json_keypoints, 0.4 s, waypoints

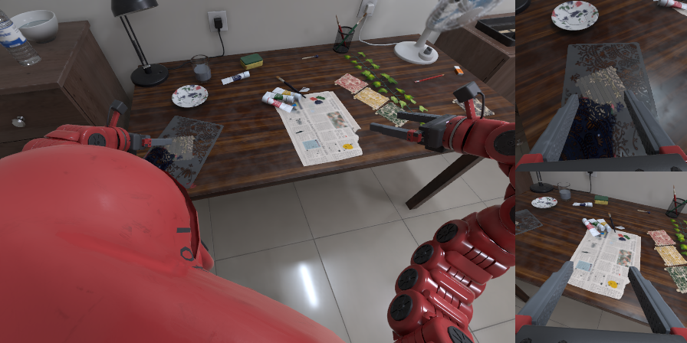R 667 -7 230, 43 75 -50, 87 -50 0, 80. L 373 555 102, 69 16 -71, 30 -95 8, 66. Camera 143 40 613, 48 31 -82, 54 -84 0
{"right": {"points": [615.1, -96.7, 290.2, 623.8, 18.3, 230.2, 710.4, -31.7, 230.3]}, "left": {"points": [290.5, 535.6, 187.0, 386.0, 514.0, 105.3, 360.1, 595.8, 98.7]}}

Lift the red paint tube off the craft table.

{"right": {"points": [615.0, -96.6, 290.2, 623.7, 18.4, 230.3, 710.3, -31.7, 230.3]}, "left": {"points": [427.0, 590.2, 193.8, 542.1, 567.7, 143.8, 520.9, 650.1, 131.7]}}
